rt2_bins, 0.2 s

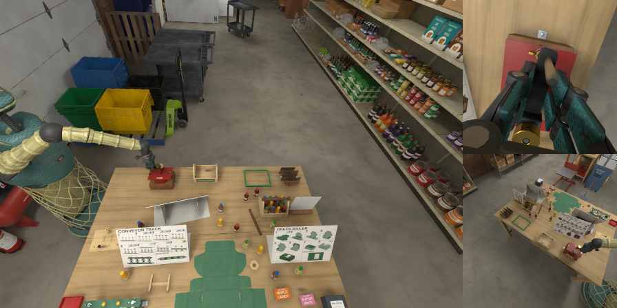R 836 135 226, 0 -1 -100, -16 99 -1, 23. Base. Camera 1578 -710 1518, -9 66 -75, 98 20 6

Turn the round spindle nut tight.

0 128 125 128 128 128 142 234 128 128 128
